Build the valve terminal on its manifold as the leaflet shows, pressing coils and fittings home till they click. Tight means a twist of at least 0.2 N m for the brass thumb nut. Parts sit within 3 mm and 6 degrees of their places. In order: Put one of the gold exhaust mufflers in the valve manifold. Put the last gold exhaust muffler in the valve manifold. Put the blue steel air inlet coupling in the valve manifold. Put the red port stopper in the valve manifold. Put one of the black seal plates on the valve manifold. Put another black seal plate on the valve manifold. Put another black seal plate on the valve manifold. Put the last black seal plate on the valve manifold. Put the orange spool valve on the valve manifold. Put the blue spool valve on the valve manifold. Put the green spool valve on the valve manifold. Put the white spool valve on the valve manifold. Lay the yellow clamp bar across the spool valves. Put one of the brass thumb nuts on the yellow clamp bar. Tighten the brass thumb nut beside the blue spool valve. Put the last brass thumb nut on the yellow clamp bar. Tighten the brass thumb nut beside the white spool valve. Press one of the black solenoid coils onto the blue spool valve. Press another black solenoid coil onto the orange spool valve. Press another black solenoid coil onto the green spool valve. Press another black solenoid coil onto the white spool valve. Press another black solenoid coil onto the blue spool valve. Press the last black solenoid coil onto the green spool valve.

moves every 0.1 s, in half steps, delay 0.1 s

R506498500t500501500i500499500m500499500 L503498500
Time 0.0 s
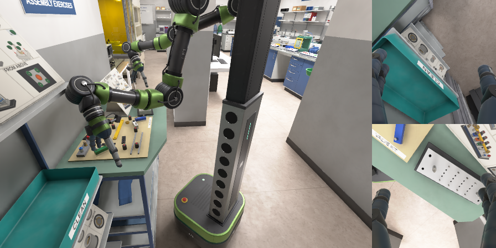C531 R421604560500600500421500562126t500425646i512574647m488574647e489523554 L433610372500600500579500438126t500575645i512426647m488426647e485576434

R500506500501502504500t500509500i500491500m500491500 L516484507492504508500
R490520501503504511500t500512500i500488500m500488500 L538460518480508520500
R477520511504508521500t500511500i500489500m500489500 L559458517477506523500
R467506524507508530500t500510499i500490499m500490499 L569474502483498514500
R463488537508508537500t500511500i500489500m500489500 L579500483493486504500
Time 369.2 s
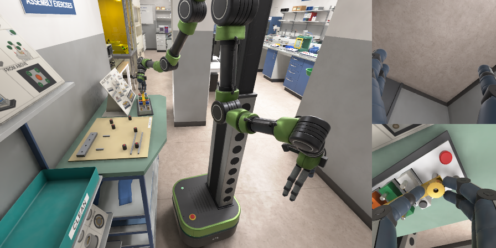C531 R411640614500600500516501599026t500478646i512521647m488521647e474571570 L603622353506600496581498559126t500575645i512426647m488426647e547587419

R501498501500504500500t500505500i500495500m500495500
R501498501500506500500
R501498501500508500500t500506500i500495500m500495500
R501500499500516500500t500501500i500498500m500495500
R500500500500548500500t500508497i500495498m500494498
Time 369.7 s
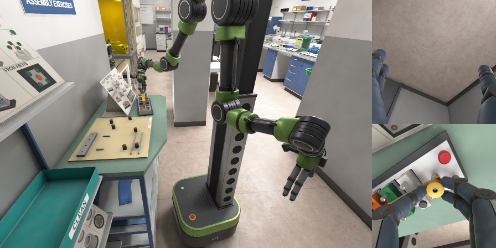C531 R411639614500600499521501598019t500481646i512518647m488517647e474572570 L603622353506600496581498559126t500575645i512426647m488426647e547587419

R500500500500584500500t500515494i500489496m500489496
R500500500500612500500t500520490i500486494m500485493
R501498501501624501500t500518491m500486494
R501496501500628503500t500518492i500487495m500486494
R501496501500628503500
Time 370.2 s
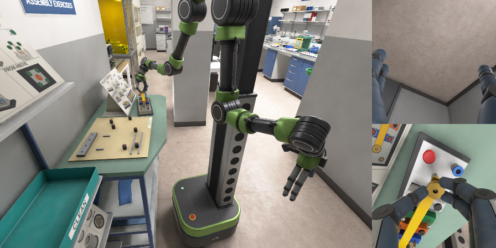C531 R410640614501600500581499558014t500484644i512515646m488515646e484579562 L603622353506600496581498559126t500575645i512426647m488426647e547587419

R503496500500628503500
R504496501501628501500
R504496501501628501500
R504496501503622503500
R503496500503586503500
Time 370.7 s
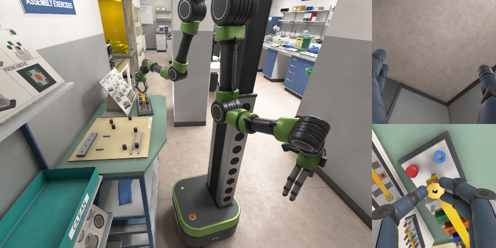C531 R410640614500600499595499470014t500483645i512515646m488515646e491584551 L602622353506600496581498559126t500575645i512426647m488426647e547587419

R503496500503546503500
hold
hold
hold
hold
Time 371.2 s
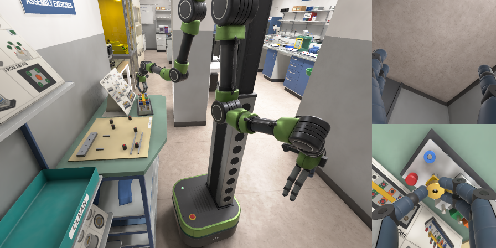C531 R410640615499600500587501451014t500484645i512515646m488515646e492584549 L603622353506600496581498559126t500575645i512426647m488426647e547587419

R503496500500498500500t500509497i500493498m500493498
R503496500500488500500t500499500i500499500m500499500
R504496499500454500500t500499500i500501500m500501500
R504498499500416500500t500498500i500503500m500503500
R503498500500388500500t500498500
R501498499500374500500m500503500
